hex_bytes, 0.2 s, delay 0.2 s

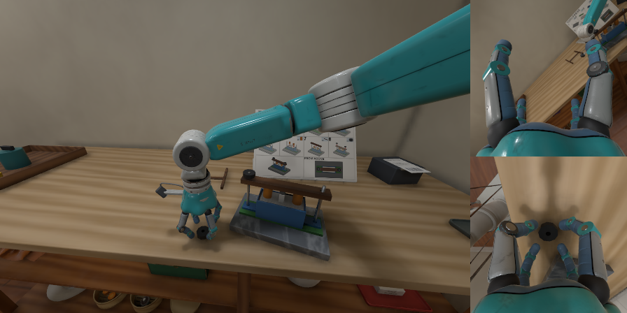R -83 329 293, 0 100 1, 75 -1 66, 47, tips 0 -30 123, 30 0 123, 0 30 124, -30 0 123. L -411 -29 -30, 38 7 92, 93 -5 -38, 126, tips 0 73 123, 73 0 123, 0 -73 123, -73 0 123. Base. Head -31 24. Camera 360, 0 41 91, 100 0 0

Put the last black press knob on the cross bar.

7F67FC8158008008009FD800800800800800800800800800800800800800800800800800800000800800800800800800800800800800800800800800800800800
